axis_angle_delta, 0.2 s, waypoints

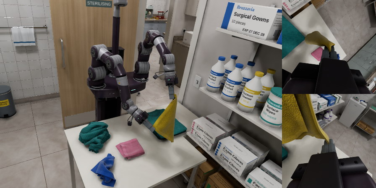R 562 -12 1055, 80 42 -44, 59 -69 42, 4. L 547 106 1254, 43 -1 -90, 63 -71 31, 7. Base. Camera 1291 -624 1815, -72 49 -48, 51 85 10

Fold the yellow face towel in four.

right position: -0.7 -1.0 1.2; rotation: -0.96 -0.26 0.00 5.0; gripper: 0.0
left position: -0.6 0.5 0.0; rotation: 0.52 0.00 -0.85 8.2; gripper: 0.6
base: 0.0 0.0 0.0
